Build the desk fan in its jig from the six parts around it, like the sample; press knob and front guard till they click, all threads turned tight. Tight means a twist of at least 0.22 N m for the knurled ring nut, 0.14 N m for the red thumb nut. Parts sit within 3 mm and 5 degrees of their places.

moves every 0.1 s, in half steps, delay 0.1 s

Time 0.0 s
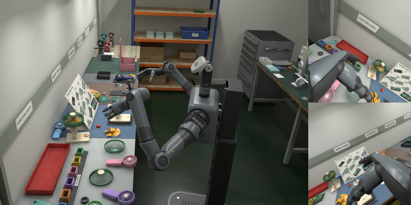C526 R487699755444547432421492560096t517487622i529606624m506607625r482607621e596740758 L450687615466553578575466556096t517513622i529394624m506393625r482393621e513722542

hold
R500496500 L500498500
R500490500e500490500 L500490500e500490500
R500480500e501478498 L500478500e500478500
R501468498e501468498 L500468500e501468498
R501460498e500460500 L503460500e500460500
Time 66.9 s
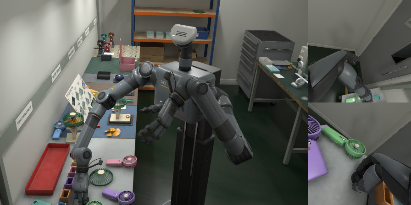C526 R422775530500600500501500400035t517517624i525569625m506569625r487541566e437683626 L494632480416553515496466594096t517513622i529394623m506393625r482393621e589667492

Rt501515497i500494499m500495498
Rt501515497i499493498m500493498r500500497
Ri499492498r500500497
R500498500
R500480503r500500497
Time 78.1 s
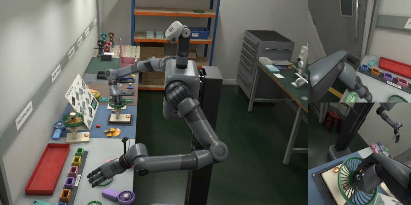C526 R441743738500600501541501409033t517519623i525568624m506568624r486542556e500663730 L447720514456577547574500568096t517513622i529394623m506393625r482393621e574690520

hold
hold
hold
R498502499500544500500
R498502499500588500500t502517497m500492497
R498502499499606502500
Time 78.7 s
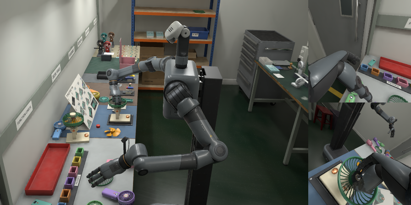C526 R440743738500600501521501402032t517519623i525568624m506568624r486542556e502662732 L447720514456577547574500568096t517513622i529394623m506393625r482393621e574690520

R498502499497606500500
R497502500497608500500
R497502500499608502500
R497502500500608500500
R497502500500606500500
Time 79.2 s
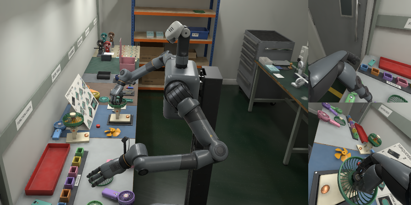C526 R440743738500600501430501428032t516519623i525568624m506568624r486542556e526654740 L447720514456577547574500568096t517513622i529394623m506393625r482393621e574690520

R497502500499588502500
R499502502499570502500
R498502499500562500500
R498504499500552500500
R498502499500534500500
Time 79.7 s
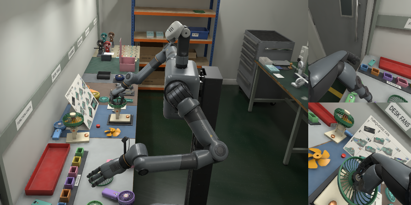C526 R439743738500600500401501488032t516519623i525568624m506568624r486542556e531640741 L447720514456577547574500568096t517513622i529394623m506393625r482393621e574690520

R500502500500520500500
R498504499500514500500
R498502499500514500500
R498502499498514499500
R498504499498514499500
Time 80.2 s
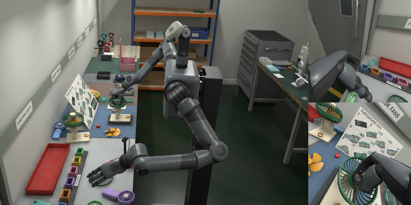C526 R439743738500600500401500512032t516519623i525568624m506568624r486542556e525632740 L447720514456577547574500568096t517513622i529394623m506393625r482393621e574690520

R498502499500514500500
R498502499500514500500
R500502500501514498500
R500502500501514498500e484486495
R500502500500514500500
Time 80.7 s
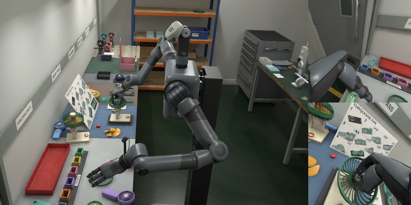C526 R439743738500600500403500525032t516519624i525568624m506568624r486542556e521628739 L447720514456577547573500568096t517513622i529394623m506393625r482393621e574690520

R499502502500516500500
R500502500500516500500
R497502500502530501500
R496502502500564500500t504518497i499492498e474502495
R498502503500592500500e474516498
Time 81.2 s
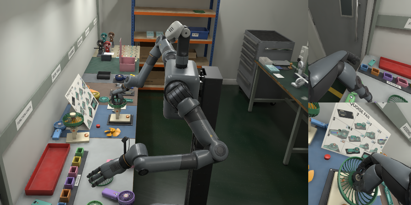C526 R439743738499600500412499547032t516519624i525568624m506568624r486542556e518626738 L448720514456577547574500568096t517513622i529394623m506393625r482393621e574690520

R500502503501604498500e468530498
R502504501500606497500
R500504503500606497500
R502502501501608498500
R502504501501608498500
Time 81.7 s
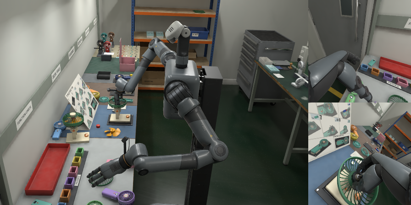C526 R440743739499600499478501597032t517519624i525568624m506567624r486542556e507632736 L447720514456577547574500568096t517513622i529394623m506393625r482393621e574690520

R500504500501590498500
R498502499501550498500t501518496m500493498
R498502499
hold
hold
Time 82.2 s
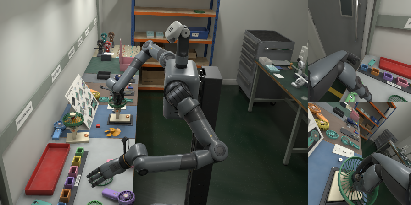C526 R440743739500600500538500592032t517520624i525568624m506568624r486542556e497636732 L447720514456577547573500568096t517513622i529394623m506393625r482393621e574690520

R500504500500502500500t501510498i500495499m500495499
Rt500502500i500499500m500499500
Rt500499500i500501500m500501500
Rt500499500i500502500m500502500
Rt500498500i500502500m500502500
Rt500498500i500502500m500503500
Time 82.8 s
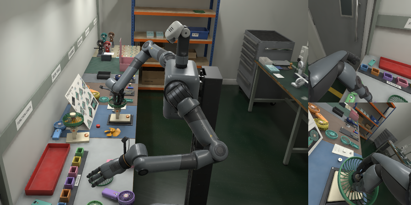C526 R440743739500600501539499592036t517518624i526570625m506569624r486542556e497636732 L447720514456577547574500568096t517513622i529394623m506393625r482393621e574690520

Rt500493500i501508500m500509500r500499503
R499498502t500491500i501512500m500512500r500498506
Rt500495500i501510500r500498507
Rr500499506
Rr500500505
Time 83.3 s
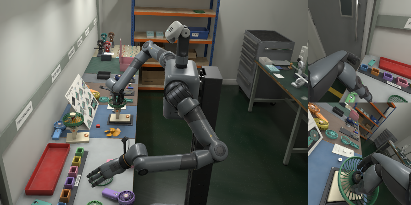C526 R440744739500600500539500592055t517510624i527581625m506581625r487540562e497636732 L447720514456577547574500568096t517513622i529394623m506393625r482393621e574690520

hold
R500500500500490500500t500502500
R498498499500452500500t500507500i500498500m500498500
R498498499500416500500t500503500
R500496497499400502500t500506500i500497500m500497500e563476523
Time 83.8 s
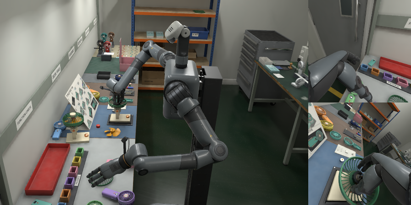C526 R440743739500600501532499595055t517511624i527583625m506583625r487540566e499635733 L447720514456577547574500568096t517513622i529394623m506393625r482393621e574690520

R502498497499398502500t500499500i500499500m500499500
R499498494499398502500
R499500494500396500500
R500500497499396502500
R501500498499404502500
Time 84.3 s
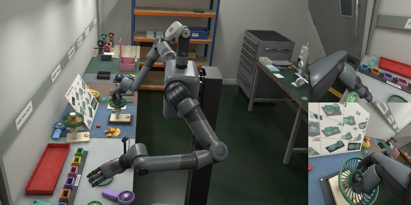C526 R439743739500600500445500583050t517514624i527580625m506580625r487540566e516631738 L447720514456577547574500568096t517513622i529394623m506393625r482393621e574690520

R504500498500434500500
R503500500500464500500
R500498500499478502500
R501500498497482500500
R500500500500482500500
